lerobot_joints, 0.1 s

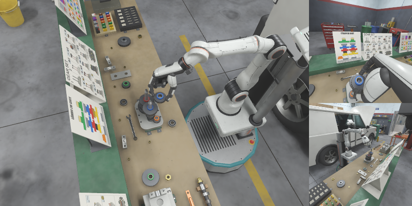R joints 1 -19 104 -19 60 29, 571 32 1077, 26 38 -89, 81 -58 -1, 34, tips 22 29 177, 22 104 177, 9 64 89, -15 61 79, -31 60 72. Torso joints 286. Base. Camera 790 641 2060, -16 -50 -85, -96 28 1
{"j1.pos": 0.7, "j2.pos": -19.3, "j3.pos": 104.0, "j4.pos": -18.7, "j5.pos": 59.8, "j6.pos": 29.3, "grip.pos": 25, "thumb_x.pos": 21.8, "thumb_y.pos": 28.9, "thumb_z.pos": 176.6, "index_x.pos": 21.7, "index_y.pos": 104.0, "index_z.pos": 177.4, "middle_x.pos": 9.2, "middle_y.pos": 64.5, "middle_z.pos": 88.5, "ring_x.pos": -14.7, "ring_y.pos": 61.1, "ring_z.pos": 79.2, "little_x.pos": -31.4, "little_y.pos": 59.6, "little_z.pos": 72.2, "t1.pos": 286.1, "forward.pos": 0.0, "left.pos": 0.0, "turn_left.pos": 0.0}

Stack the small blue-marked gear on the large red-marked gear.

{"j1.pos": 10.0, "j2.pos": -14.1, "j3.pos": 99.1, "j4.pos": -6.3, "j5.pos": 59.6, "j6.pos": 11.7, "grip.pos": 14, "thumb_x.pos": 23.2, "thumb_y.pos": 49.3, "thumb_z.pos": 172.6, "index_x.pos": 23.9, "index_y.pos": 84.5, "index_z.pos": 173.6, "middle_x.pos": 9.3, "middle_y.pos": 64.5, "middle_z.pos": 88.4, "ring_x.pos": -15.0, "ring_y.pos": 61.7, "ring_z.pos": 78.8, "little_x.pos": -30.8, "little_y.pos": 59.5, "little_z.pos": 72.2, "t1.pos": 286.2, "forward.pos": 0.1, "left.pos": 0.1, "turn_left.pos": 0.0}
